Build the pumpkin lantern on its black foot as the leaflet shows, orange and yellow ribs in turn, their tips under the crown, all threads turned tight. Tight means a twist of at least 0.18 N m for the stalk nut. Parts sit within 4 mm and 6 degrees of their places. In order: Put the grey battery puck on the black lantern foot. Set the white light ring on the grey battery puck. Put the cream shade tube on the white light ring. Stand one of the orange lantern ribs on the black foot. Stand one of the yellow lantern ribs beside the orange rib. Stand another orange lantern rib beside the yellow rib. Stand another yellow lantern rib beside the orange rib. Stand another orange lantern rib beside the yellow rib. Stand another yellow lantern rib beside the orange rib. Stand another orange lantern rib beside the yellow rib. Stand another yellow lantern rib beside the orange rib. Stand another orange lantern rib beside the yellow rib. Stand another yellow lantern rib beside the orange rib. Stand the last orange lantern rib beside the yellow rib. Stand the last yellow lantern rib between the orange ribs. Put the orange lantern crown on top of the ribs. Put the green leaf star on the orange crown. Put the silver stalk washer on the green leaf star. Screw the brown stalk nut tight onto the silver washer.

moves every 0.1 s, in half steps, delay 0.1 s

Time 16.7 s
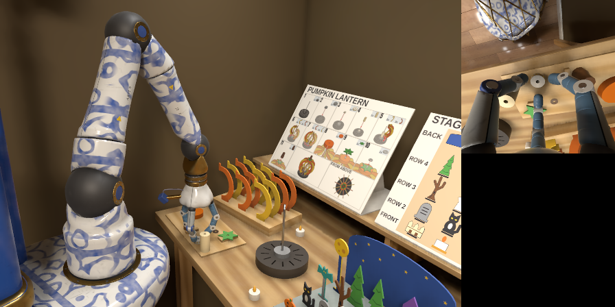C519 R475643501500600500524500597039t500473647i524514647m477514646e443509477

hold
hold
R501508498
R501514498502502501500
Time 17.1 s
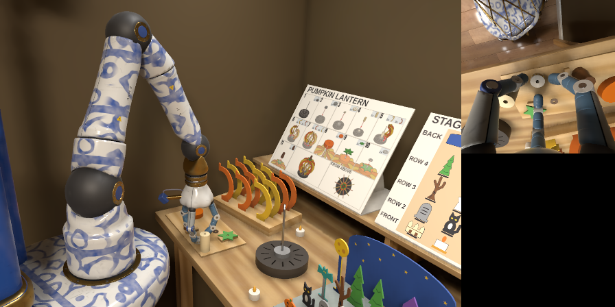C519 R475643501500600500524500597039t500473647i524514647m477514646e443509477

R503516500
R503514500t500504500i497498500m502499501
R500508500t500506500i495497500m503497501
Rt500506500m504497500
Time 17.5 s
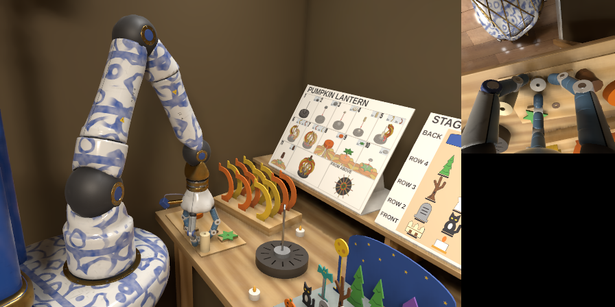C519 R476647501500600501525499597036t500475647i523513647m477514647e446511479

Rt500506500i495497500m505497500
Rt500506500i495497500m505497500
Rt500506500i495497500m505497500
Rt500502499i498499499m502499499
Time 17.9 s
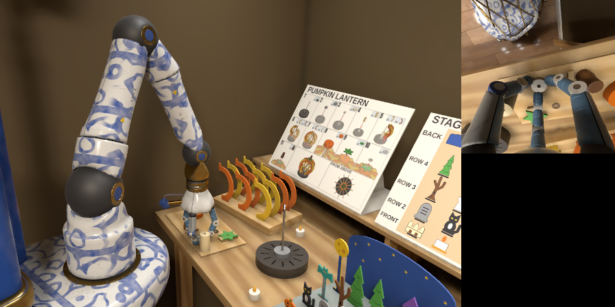C519 R476647501500600501525499597024t500482647i518510647m482510647e446511479

Rt500505497i493496496m507496496
Rt500509495i488493493m512493493
Rt500510495i486492493m513493493
R500496500i487492493
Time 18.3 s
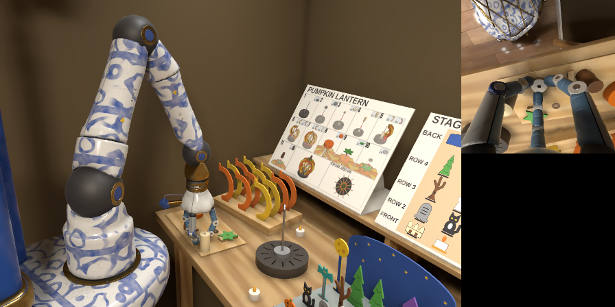C519 R476647501500600501525499597021t500483646i517510647m483509646e446511479

R500478500
R501454498t500508497i489493495m510495496
R514430498500498500500t500506498i491494496m508496497
R532414494498498499500t500507497i489494495m510495496
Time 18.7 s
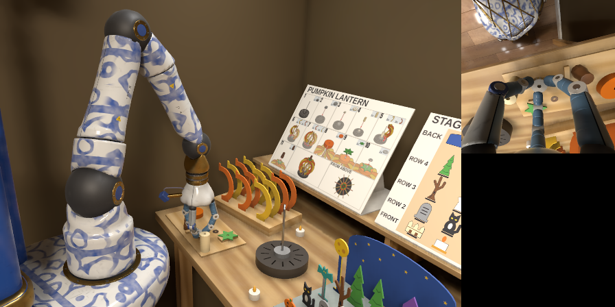C519 R476640500500600501525499597021t500483646i517510647m483510646e443508475

R559412481t500509496i488493494m511494495
R579418467497498500500t500510495i487492493m512494494
R593424459e509492467
R598432455498498499500t500509496e513498482
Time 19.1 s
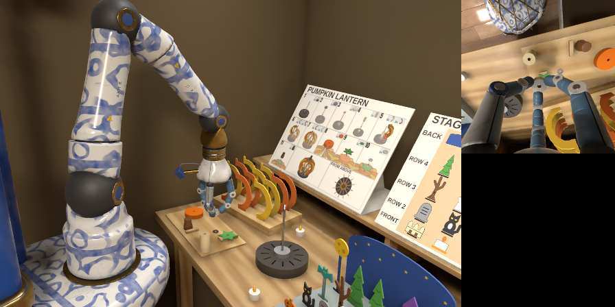C519 R490621495500600501523499597021t500483646i517510647m483510646e441503462

R602438453i486492493e522502494
R604444450e531506505
R606452451498498499500e538512516
R604458453e546518522
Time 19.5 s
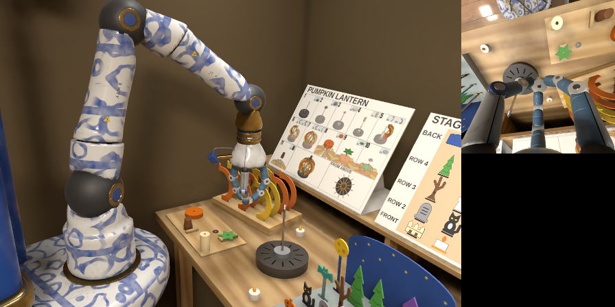C519 R512607485500600501522499597021t500483646i517510647m484510646e446503460

R593472459e548520523
R573488469e545520521
R544502481e531516515
R522510491t500507497i488493494m510495496
